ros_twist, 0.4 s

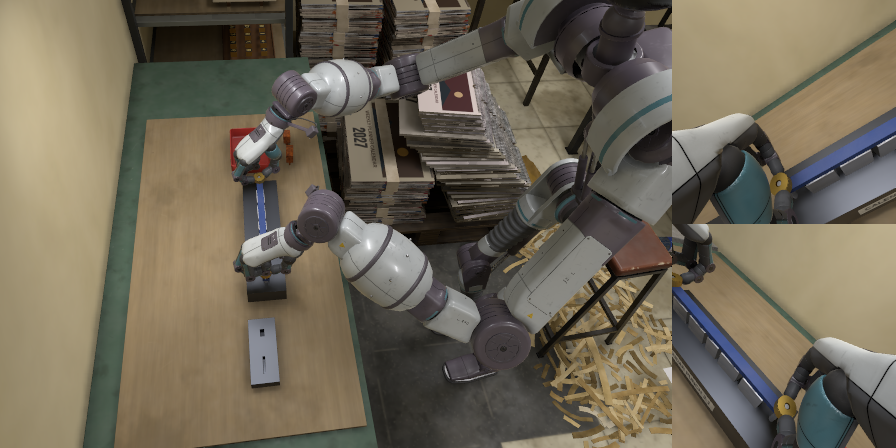R 764 -142 83, 0 1 -100, 95 32 0, 9, tips 22 36 132, 26 78 134, 9 54 85. L 769 150 83, 1 1 -100, -100 -2 -1, 9, tips 24 -36 133, 26 -78 134, 9 -54 85. Camera 774 794 1126, -14 -59 -80, -99 16 6

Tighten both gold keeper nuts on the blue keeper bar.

right_twist: {linear: {x: -0.004, y: -0.006, z: 0.000}, angular: {x: 0.02, y: 0.01, z: -1.89}}
right_gripper: {position: 0.000}
right_thumb: {thumb_x: 0.001, thumb_y: 0.009, thumb_z: -0.002}
right_index: {index_x: 0.003, index_y: -0.008, index_z: -0.003}
right_middle: {middle_x: 0.000, middle_y: 0.000, middle_z: -0.010}
left_twist: {linear: {x: 0.004, y: -0.002, z: -0.002}, angular: {x: 0.01, y: 0.00, z: -1.90}}
left_gripper: {position: 0.000}
left_thumb: {thumb_x: 0.000, thumb_y: 0.000, thumb_z: 0.000}
left_index: {index_x: 0.000, index_y: 0.000, index_z: 0.000}
left_middle: {middle_x: 0.000, middle_y: 0.000, middle_z: -0.007}
